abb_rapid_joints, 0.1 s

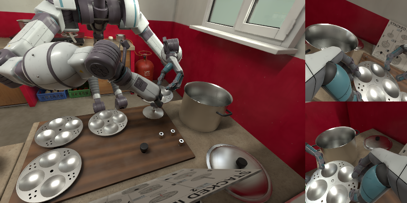R joints 91 33 -56 91 88 -72 25, 752 14 151, -45 37 -81, 79 59 -17, 30, tips 21 33 153, 34 83 155, 9 84 155. L joints 45 43 -15 131 41 -71 84, 665 157 141, 20 -73 -66, -92 -38 14, 35, tips 14 -27 153, 34 -82 154, 9 -83 155. Torso joints 407. Base. Camera 1163 -236 480, -68 45 -58, 50 86 8
T_ROB_R: MoveAbsJ [91.4,32.6,-56.1,90.8,87.7,-71.6,24.7], vmax, fine, tool0;
T_ROB_R: g_MoveTo 30.1;
T_ROB_R: Set_thumb [21.4,33.0,153.0];
T_ROB_R: Set_index [33.7,83.3,154.5];
T_ROB_R: Set_middle [9.1,83.7,154.8];
T_ROB_L: MoveAbsJ [44.7,42.5,-14.5,130.5,41.3,-71.2,83.9], vmax, fine, tool0;
T_ROB_L: g_MoveTo 35.5;
T_ROB_L: Set_thumb [13.9,-26.8,153.1];
T_ROB_L: Set_index [33.7,-82.1,154.4];
T_ROB_L: Set_middle [8.9,-83.2,154.6];
Set_torso [406.9];
Set_base [0.0,0.0,0.0];

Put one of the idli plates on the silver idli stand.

T_ROB_R: MoveAbsJ [91.3,32.4,-56.1,90.9,88.1,-71.7,24.5], vmax, fine, tool0;
T_ROB_R: g_MoveTo 30.6;
T_ROB_R: Set_thumb [21.2,32.9,153.0];
T_ROB_R: Set_index [33.7,83.5,154.6];
T_ROB_R: Set_middle [9.9,83.8,154.9];
T_ROB_L: MoveAbsJ [44.9,42.1,-14.8,130.6,40.5,-71.4,84.4], vmax, fine, tool0;
T_ROB_L: g_MoveTo 20.9;
T_ROB_L: Set_thumb [21.3,-32.8,152.5];
T_ROB_L: Set_middle [9.6,-83.0,154.1];
Set_base [-0.1,0.0,0.0];
